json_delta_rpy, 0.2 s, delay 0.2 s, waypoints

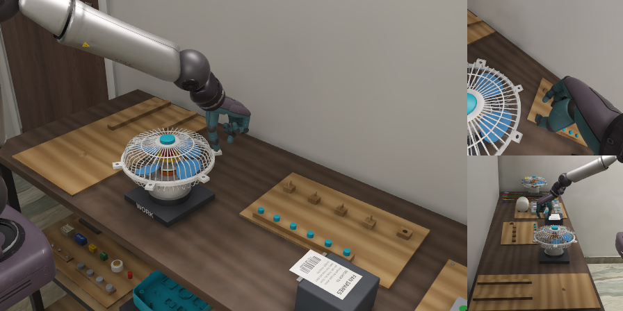R 546 -165 196, 1 0 -100, 100 -5 1, 17, tips 15 23 124, 15 68 126, 6 43 75, -10 40 66, -22 39 59. Base. Camera -213 -782 751, 68 52 -52, 63 -78 3

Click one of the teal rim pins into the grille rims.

{"arm": {"position": {"x": 26.8, "y": -81.1, "z": -80.0}, "rotation": {"roll": -0.3, "pitch": -0.5, "yaw": -1.7}, "grip": 0.13, "thumb": {"thumb_x": 0.5, "thumb_y": 3.4, "thumb_z": -0.5}, "index": {"index_x": 0.0, "index_y": -2.0, "index_z": 0.0}, "middle": {"middle_x": 0.0, "middle_y": 0.1, "middle_z": -0.5}, "ring": {"ring_x": -0.1, "ring_y": -0.1, "ring_z": -0.6}, "little": {"little_x": 1.0, "little_y": 1.0, "little_z": 0.0}}, "base": {"forward": 0.0, "left": -0.1, "turn_left": 0.0}}
